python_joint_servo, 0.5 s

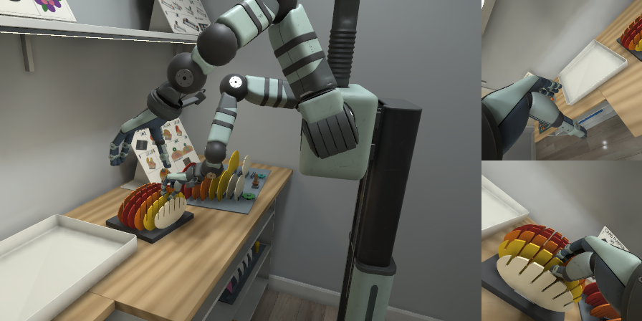R joints 102 -12 36 94 63 44 48, 557 -49 119, 40 6 -91, 87 -34 36, 6, tips 12 31 104, 19 49 106, 6 49 106, -8 36 47. L joints 154 -13 -58 122 -55 -10 -15, 440 351 385, 0 0 -100, -100 0 0, 81, tips 13 10 103, 18 -89 104, 3 -89 105, -11 -90 102. Torso joints 817. Base. Camera 142 951 607, 16 -94 -31, -98 -18 4
right.servo_j([1.783, -0.204, 0.625, 1.646, 1.101, 0.771, 0.839])
right.gripper.move(0.006)
right.move_thumb(0.012, 0.031, 0.104)
right.move_index(0.019, 0.049, 0.106)
right.move_middle(0.006, 0.049, 0.106)
right.move_ring(-0.008, 0.036, 0.047)
left.servo_j([2.693, -0.224, -1.006, 2.128, -0.958, -0.174, -0.253])
left.gripper.move(0.081)
left.move_thumb(0.013, 0.010, 0.103)
left.move_index(0.018, -0.089, 0.104)
left.move_middle(0.003, -0.089, 0.105)
left.move_ring(-0.011, -0.090, 0.102)
torso.move(0.817)
base.move(0.000, 0.000, 0.000)

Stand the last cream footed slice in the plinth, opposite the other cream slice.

right.servo_j([1.925, -0.157, 0.686, 1.769, 1.137, 0.717, 0.850])
right.gripper.move(0.012)
right.move_thumb(0.012, 0.027, 0.104)
right.move_index(0.020, 0.052, 0.105)
right.move_middle(0.006, 0.052, 0.106)
right.move_ring(-0.008, 0.033, 0.055)
